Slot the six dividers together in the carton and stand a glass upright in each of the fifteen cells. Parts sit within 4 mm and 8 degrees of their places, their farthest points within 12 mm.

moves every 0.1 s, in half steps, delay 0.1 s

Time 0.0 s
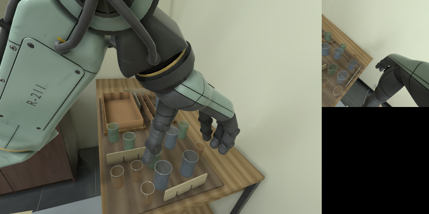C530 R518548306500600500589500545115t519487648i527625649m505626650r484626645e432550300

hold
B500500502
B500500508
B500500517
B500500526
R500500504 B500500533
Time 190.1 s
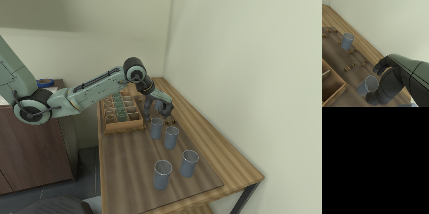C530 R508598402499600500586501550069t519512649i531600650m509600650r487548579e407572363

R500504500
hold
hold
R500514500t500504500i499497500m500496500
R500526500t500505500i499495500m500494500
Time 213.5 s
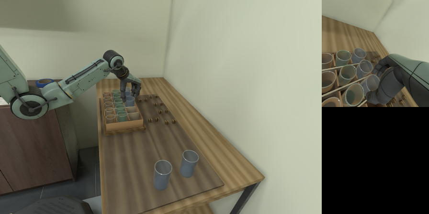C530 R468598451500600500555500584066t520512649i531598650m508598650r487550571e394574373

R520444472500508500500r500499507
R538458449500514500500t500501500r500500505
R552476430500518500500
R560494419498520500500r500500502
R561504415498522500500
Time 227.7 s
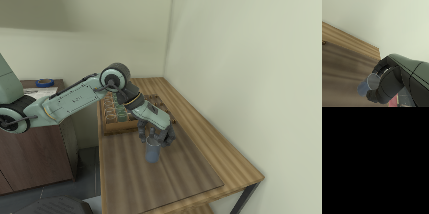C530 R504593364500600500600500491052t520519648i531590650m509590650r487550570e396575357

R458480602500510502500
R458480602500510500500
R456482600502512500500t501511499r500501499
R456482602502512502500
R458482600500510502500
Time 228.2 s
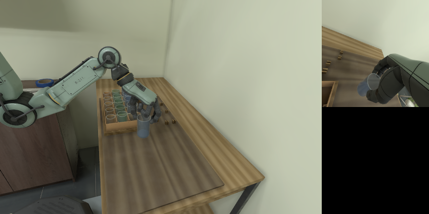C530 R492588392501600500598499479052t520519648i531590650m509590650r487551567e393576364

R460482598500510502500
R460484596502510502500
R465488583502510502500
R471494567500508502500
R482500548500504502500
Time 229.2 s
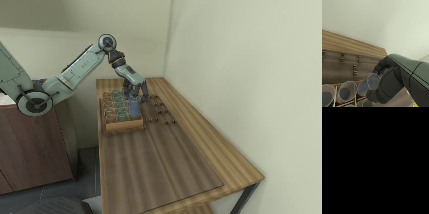C530 R479587420500600500595500469052t520519648i531590650m509590650r487551567e395573376

hold
hold
hold
R502508500
R504518500
R504528500
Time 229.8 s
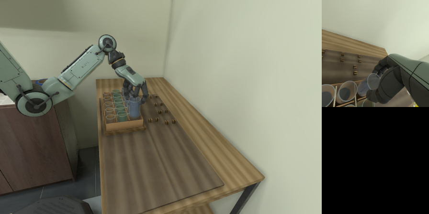C530 R480588420500600500595500469052t520519648i531590650m509590650r487551567e394574375

R502536500
R500548500500500498500
R498554500
R498544500
R500528500500500500500
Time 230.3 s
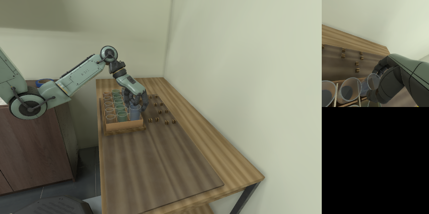C530 R480600420500600500595500469052t520519648i531590650m509590650r487551567e390575371

R500516500
R500508500
hold
hold
R500502498500502500500t501505500i500498500m500497499
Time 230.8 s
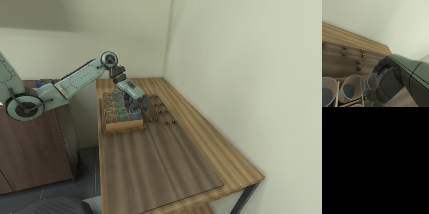C530 R480603420501600500595499469052t520519648i531590650m509590650r487551567e390575371

Rt500499500i500499500m500499500
R500502500500502500500i500501500m500501500
R500502500500504500500
Rt499500500i500502500m500502500
R500498500500502500500t500499500
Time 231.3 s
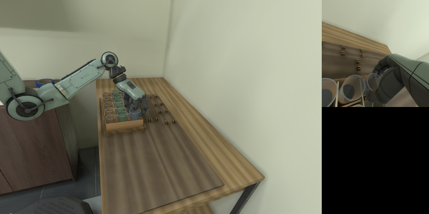C530 R480604420501600500594499466055t520517649i531591650m509591650r487551567e390575371

R500488500t500495500i500505500m500505500r500500501
R500476500t500493500i500508500m500509500r500498506
R504456502t499496500m500507500r500497508
R510440503t499499500r500497508
R527430510t500501500r500499506
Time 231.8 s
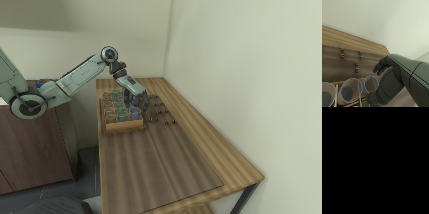C530 R481594420501600500594499466069t519511649i531599650m509600650r487548575e393574374

R543430517t500501500r500500504
R550434518
R543444517
R531458514r500500501
R521472508
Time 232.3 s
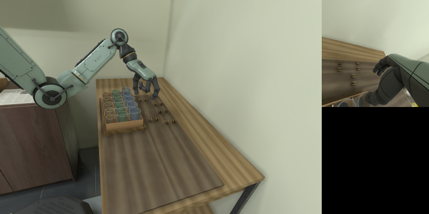C530 R492578425500600500594500466069t519512649i531600650m509600650r487548579e407568384

R512484503
R506492502
R502496502
hold
hold
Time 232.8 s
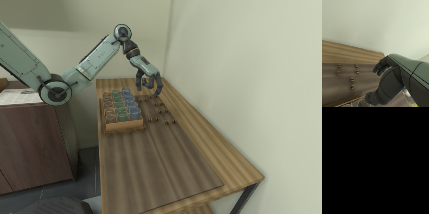C530 R494576425500600500594500466069t519512649i531600650m509600650r487548580e409566386

R500500500
hold
hold
hold
hold
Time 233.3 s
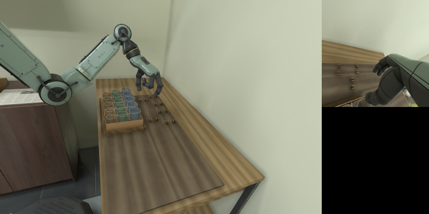C530 R494576425501600500594499466069t519512649i531600650m509600650r487548580e409566386

hold
hold
hold
hold
hold
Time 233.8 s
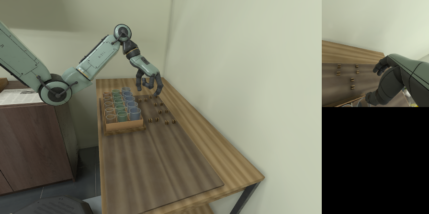C530 R494576425501600500594499466069t519512649i531600650m509600650r487548580e409566386

done
